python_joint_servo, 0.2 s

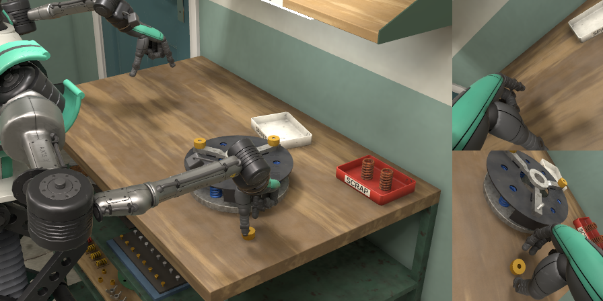R joints 129 110 -125 109 105 -63 -48, 380 -436 41, -2 0 -100, 72 69 -1, 46, tips 15 16 124, 24 78 126, 6 78 125, -10 40 66, -21 39 59. L joints 75 56 -60 126 53 -89 62, 485 155 146, 0 -1 -100, -100 0 0, 72, tips 16 13 123, 15 -106 124, 6 -43 74, -10 -40 66, -22 -39 59. Torso joints 239. Base. Camera -248 -1308 796, 48 73 -48, 83 -55 0
right.servo_j([2.245, 1.922, -2.180, 1.904, 1.841, -1.093, -0.840])
right.gripper.move(0.046)
right.move_thumb(0.015, 0.016, 0.124)
right.move_index(0.024, 0.078, 0.126)
right.move_middle(0.006, 0.078, 0.125)
right.move_ring(-0.010, 0.040, 0.066)
right.move_little(-0.021, 0.039, 0.059)
left.servo_j([1.315, 0.969, -1.046, 2.191, 0.923, -1.559, 1.076])
left.gripper.move(0.072)
left.move_thumb(0.016, 0.013, 0.123)
left.move_index(0.015, -0.106, 0.124)
left.move_middle(0.006, -0.043, 0.074)
left.move_ring(-0.010, -0.040, 0.066)
left.move_little(-0.022, -0.039, 0.059)
torso.move(0.239)
base.move(0.000, 0.000, 0.000)

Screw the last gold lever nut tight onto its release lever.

right.servo_j([2.234, 1.913, -2.210, 1.889, 1.846, -1.057, -0.863])
right.gripper.move(0.038)
right.move_thumb(0.015, 0.021, 0.125)
right.move_index(0.024, 0.072, 0.126)
right.move_middle(0.006, 0.073, 0.125)
left.move_index(0.016, -0.106, 0.124)
left.move_ring(-0.010, -0.041, 0.066)
